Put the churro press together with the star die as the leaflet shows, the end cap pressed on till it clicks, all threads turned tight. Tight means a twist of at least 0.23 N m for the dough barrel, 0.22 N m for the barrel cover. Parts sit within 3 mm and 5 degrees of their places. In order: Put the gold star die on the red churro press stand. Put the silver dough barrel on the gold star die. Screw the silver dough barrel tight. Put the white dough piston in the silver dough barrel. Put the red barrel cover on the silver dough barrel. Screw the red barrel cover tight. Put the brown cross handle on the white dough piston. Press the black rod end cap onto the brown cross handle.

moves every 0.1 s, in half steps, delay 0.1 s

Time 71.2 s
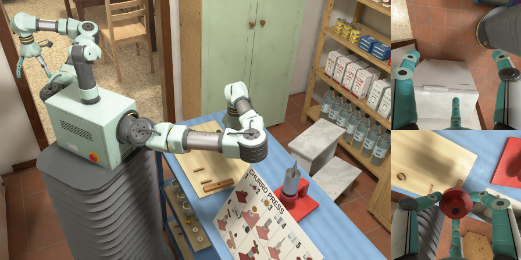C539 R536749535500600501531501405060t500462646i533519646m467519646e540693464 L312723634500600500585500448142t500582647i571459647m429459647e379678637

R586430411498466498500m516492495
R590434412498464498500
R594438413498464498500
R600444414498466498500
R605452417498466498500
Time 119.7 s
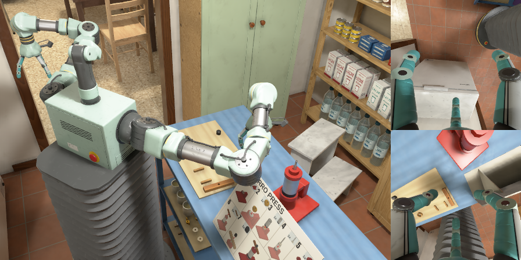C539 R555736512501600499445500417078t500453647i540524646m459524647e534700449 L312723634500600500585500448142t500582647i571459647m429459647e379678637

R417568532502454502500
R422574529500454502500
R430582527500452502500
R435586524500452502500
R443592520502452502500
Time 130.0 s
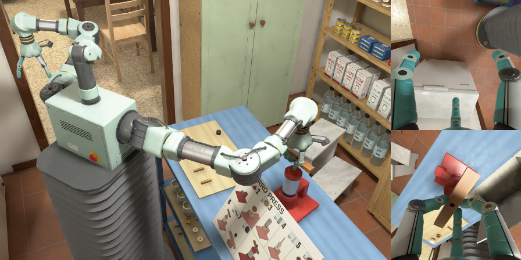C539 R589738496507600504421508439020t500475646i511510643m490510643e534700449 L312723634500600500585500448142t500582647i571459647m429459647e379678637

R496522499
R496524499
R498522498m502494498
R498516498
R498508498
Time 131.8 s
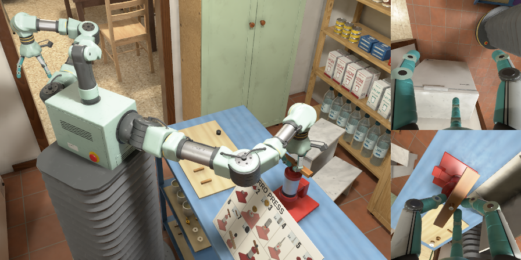C539 R589744496507600504420508440030t500470646i515512644m486513643e533699448 L312723634500600500585500448142t500582647i571459647m429459647e379678637

R491430508i509503502
R484422522500498500500i505502501m494501501
R468436554i503501500
R451462588
R440490615498500502500e530520565 Le500502500
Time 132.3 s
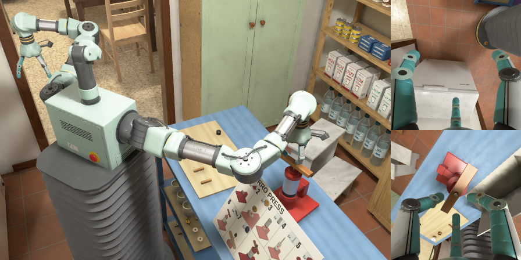C539 R587732500507600504421508440051t500466646i528517647m471517646e536701453 L312723634500600500585500448142t500582647i571459647m429459647e379678637

R434510624i501500500e528516568
R432520626e526510568
R430528625e523508573 Le502502500
R432534625500500502500e524506577
R432540623e521506581
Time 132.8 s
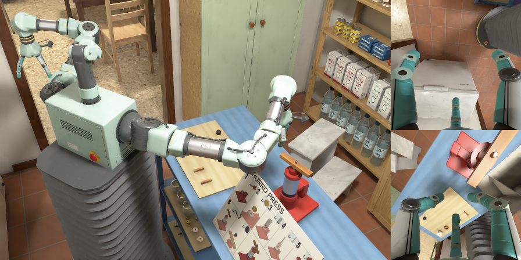C539 R575734525506600503421506440052t500466646i530517646m471517646e541704466 L312723634500600500585500448142t500582647i571459647m429459647e379678637

R434542622501500504500e520504588
R434544622e517502592
R436548622498500502500
R435550620498500502500
R437552619
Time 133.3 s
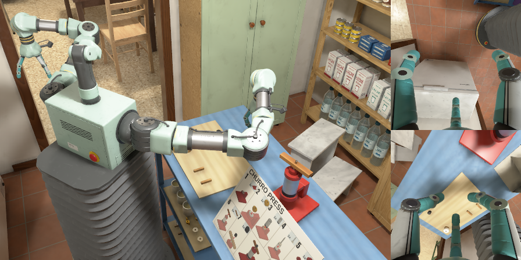C539 R561744551504600502420505440052t500466646i530517646m471517647e545705483 L312723634500600500585500448142t500582647i571459647m429459647e379678637

R437554617500500502500
R437556617500500502500e491530612
R436560615e484530612
R438562615500500502500
R440566613500500502500
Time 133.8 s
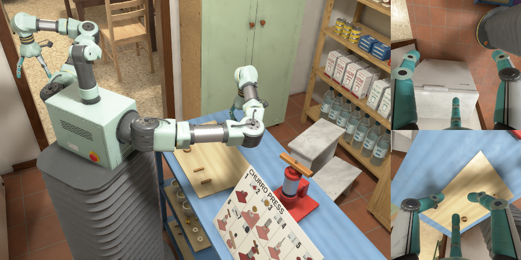C539 R549756576503600501420503439052t500466646i530517646m471517647e545711506 L312723634500600500585500448142t500582647i571459647m429459647e379678636

R441570610500500502500
R441572608500500502500e457538609
R442578606500500502500e451538606
R446582601500500502500
R450590592
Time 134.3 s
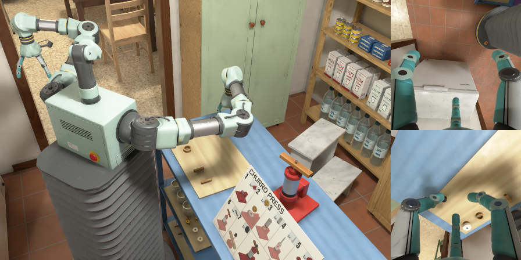C539 R537771599501600500420501440052t500466646i530517646m471517647e537719529 L312723634500600500585500448142t500582647i571459647m429459647e379678637

R456594581e439544588
R467588558e448538566
R479572535
R491544514502500500500
R496520503
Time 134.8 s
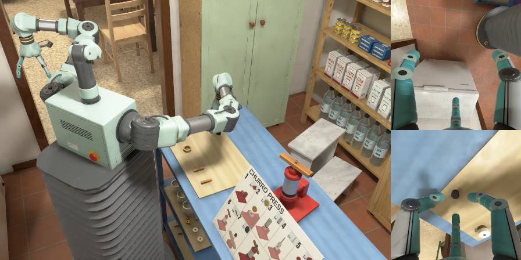C539 R528789616500600499420500439052t500466646i530517646m471517647e527727545 L312723635500600500585500448142t500582647i571459647m429459647e379678636

hold
hold
hold
hold
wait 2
R503496495
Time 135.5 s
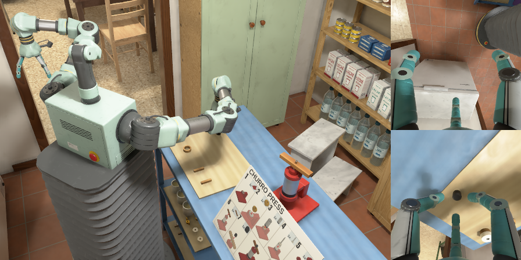C539 R528792617500600500420500439052t500466646i530517646m471517647e526729545 L312723635500600500586500448142t500582647i571459647m429459647e379678637

hold
hold
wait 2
R497508496t500505500i496498500m504498500
R493522497
R493538497i496498500m504498500
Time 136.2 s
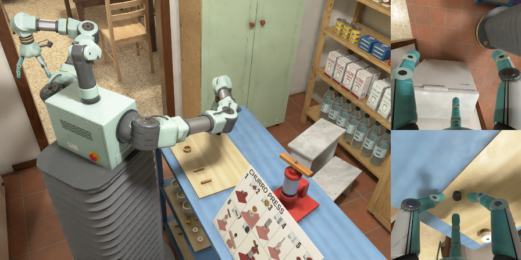C539 R529792616500600500420500439051t500467646i529517646m471517647e526729545 L312723634500600500585500448142t500582647i571459647m429459647e379678636

R495546497t500501500i499499500m501499500
R497544496t500505499i494496498m507496498
R499536496t500501500i498499500m501499500
R500520498t500504499i495497499m505497499
R499510496t500499501i501500501m498501501
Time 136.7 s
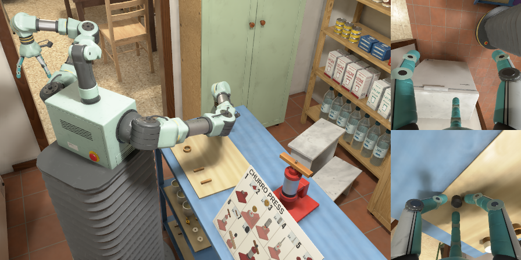C539 R528801616500600500420500439037t500473646i523514645m478513646e524734546 L312723635500600500585500448142t500582647i571459647m429459647e379678636

hold
Ri502501501
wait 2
Rt500509500i493496500m507496500
Rt500513500i490494500m510494500
Ri490494500m510494500
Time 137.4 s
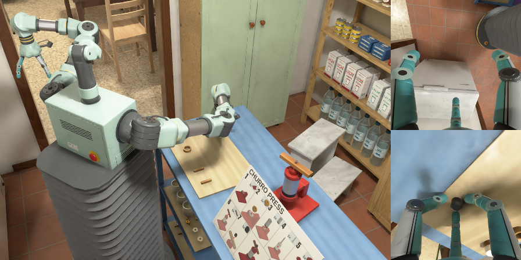C539 R528803616500600500420500439037t500474647i523513647m477513647e523735546 L312723634500600500585500448142t500582647i571459647m429459647e379678636

Rt500508497i491495496m509495496
Rt500514492i482490489m518490489
Rt500515492i481489488m519489488
R500486498i481490489m519489489
R500468498t500517491i477487486m523487486
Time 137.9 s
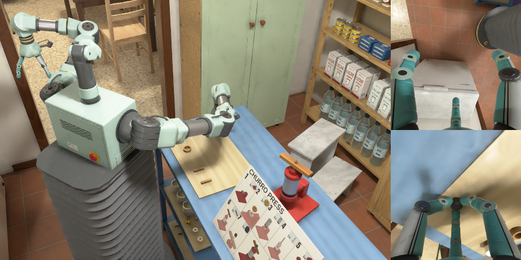C539 R528803616500600500420500439018t500484646i516508646m484509646e523735546 L312723634500600500585500448142t500582647i571459647m429459647e379678636

R506440489t500518490i476487485m524487485
R514414470
R527398445
R536394427
R545400411
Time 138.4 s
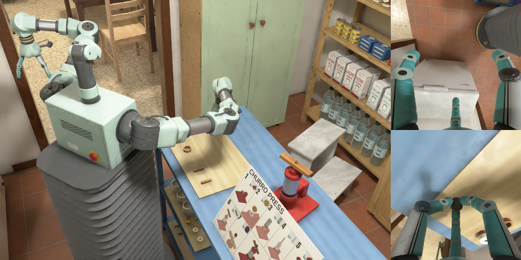C539 R530791613501600500420501439017t500485645i515508646m485509646e529728541 L311723635500600500585500448142t500582647i571459647m429459647e379678636

R549408404
R551414400
R552418397
R552420395e535458411
R553422393
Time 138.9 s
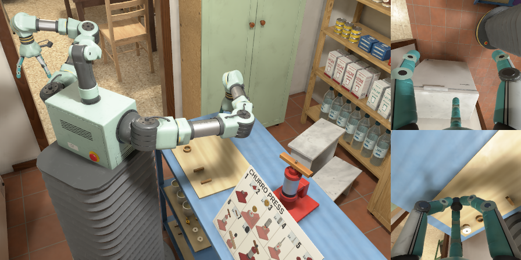C539 R540772594500600501420501439017t500485645i515508646m485509646e540717523 L312723634500600500585500448142t500582647i571459647m429459647e379678636

R555424392
R557428392i475488485m523486485
R557430390
R557432390
R556434388
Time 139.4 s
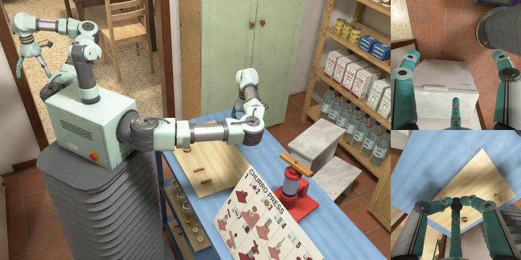C539 R551756572500600501420501439017t500485645i515508646m484508646e545708502 L312723634500600500585500448142t500582647i571459647m429459647e379678637

R556436388
R556438388
R556440386
R557442384
R557444384
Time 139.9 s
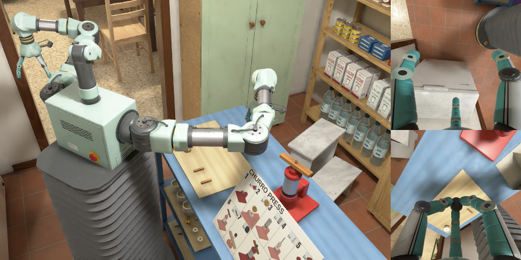C539 R563744549500600500420500439017t500485645i515508646m484508646e545700482 L312723634500600500585500448142t500582647i571459647m429459647e379678637

R559448383
R559450383
R559454383
R559458381t500517491i476488485m524488485
R559464381
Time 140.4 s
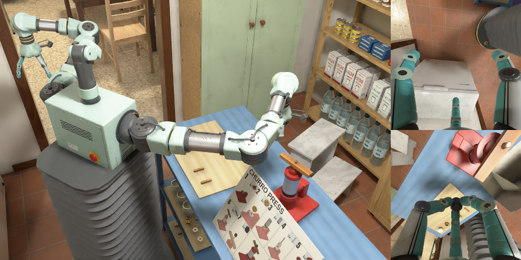C539 R576733524500600501420500440017t500485645i515508646m484508646e541697467 L312723634500600500585500448142t500582647i571459647m429459647e379678637

R559470381
R551478393e488490474
R541486414e490490482
R527492441e494490489
R514496469
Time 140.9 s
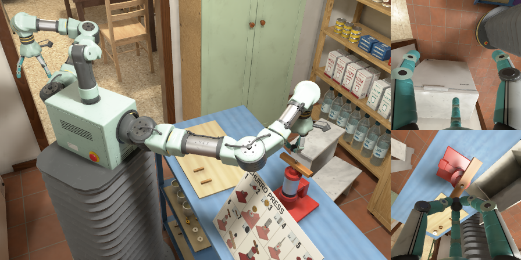C539 R588728502499600501420500440017t500485645i515508646m485508646e538696459 L312722634500600500585500448142t500582647i571459647m429459647e379678637

R503496487
hold
hold
hold
hold
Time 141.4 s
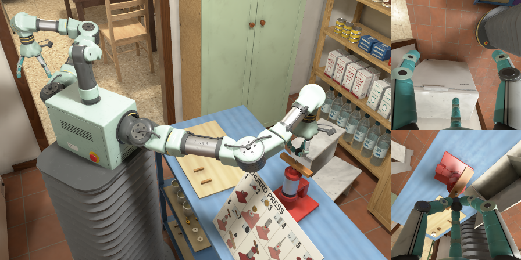C539 R590728498500600500420500440017t500485645i515508646m485508646e538695458 L312723634500600500585500448142t500582647i571459647m429459647e379678636

hold
R494496499
hold
R494494501
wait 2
R496496499
hold
R496500499
R498516498499500504500
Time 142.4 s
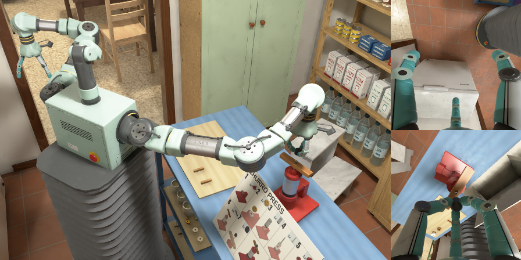C539 R590728498500600500420500440017t500485645i515508646m485508646e538695458 L312723634500600500585500448142t500582647i571459647m429459647e379678636

R500532498500500508500
R500540498500500508500
R500538498
R498528498500500502500
R498520498
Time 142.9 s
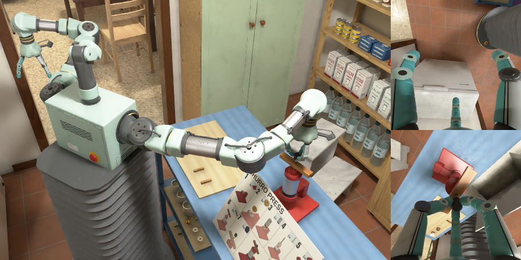C539 R590733498496600500421497439017t500485645i515508646m485508646e538697459 L312723634500600500585500448142t500582647i571459647m429459647e379678636

R496514499
R496512499
hold
hold
Rm525488484
